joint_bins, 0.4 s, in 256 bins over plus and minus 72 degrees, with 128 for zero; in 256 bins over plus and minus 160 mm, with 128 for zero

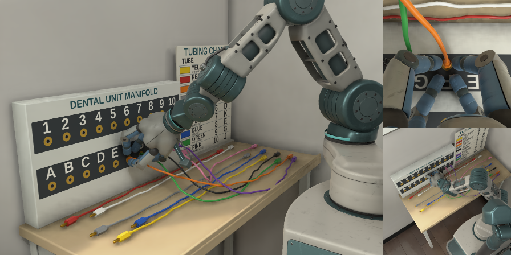R joints 62 -109 28 118 36 -6 -8, 606 69 924, 80 0 -60, 43 71 56, 24, tips 0 -24 157, 23 0 157, 0 19 156, -19 0 155. Torso joints 561. Camera -71 745 1212, 58 -79 -23, -81 -59 -1

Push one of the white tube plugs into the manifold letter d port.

124 119 118 130 134 144 132 39 128 132 128 123 128 128 128 124 128 132 128 128 128
